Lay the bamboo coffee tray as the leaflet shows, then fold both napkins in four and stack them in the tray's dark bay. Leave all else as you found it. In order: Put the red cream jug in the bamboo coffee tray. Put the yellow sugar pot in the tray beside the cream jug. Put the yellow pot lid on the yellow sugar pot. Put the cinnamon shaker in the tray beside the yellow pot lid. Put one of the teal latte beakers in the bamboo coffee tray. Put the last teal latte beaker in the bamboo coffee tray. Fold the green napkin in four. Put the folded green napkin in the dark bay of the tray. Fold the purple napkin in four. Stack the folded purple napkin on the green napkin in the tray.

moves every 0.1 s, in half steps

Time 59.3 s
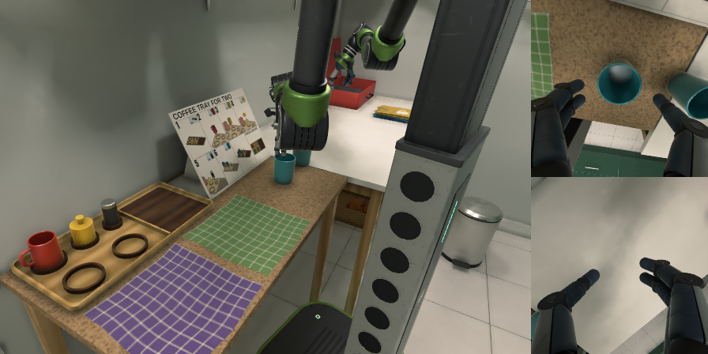C529 R589588635500596529588486545056t500463645i512536647m488536647e599540541 L523617513499600498537502593095t500557645i512444647m488444647e521561411

L499554497
L499558497
L499556497
L500550496
L500532496
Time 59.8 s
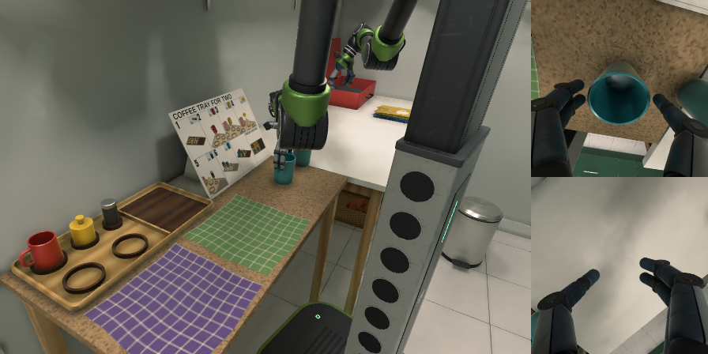C529 R589588635500596529588486545056t500463645i512536647m488536647e599540541 L522628513499600498537502593095t500557645i512444647m488444647e521561412

hold
hold
Lt500495501i500504500m500504500
Lt500487501i500511500m500512500
L501500498t500487500i500511500
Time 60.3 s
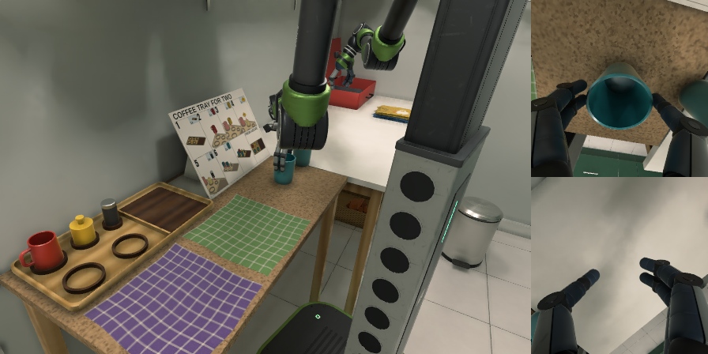C529 R589588635500596529588486545056t500463645i512536647m488536647e599540541 L522630513499600498537502593081t500549646i512450647m488451647e521561412

Lt500489500i500511500m500512500
Lt500490500i500512500m500512500
Lt500499500i500500499m500501500
Lt500494500i500502500m500503500
Lt500489499i500506500m500507500
L498494495t500486498i500508500m500509499
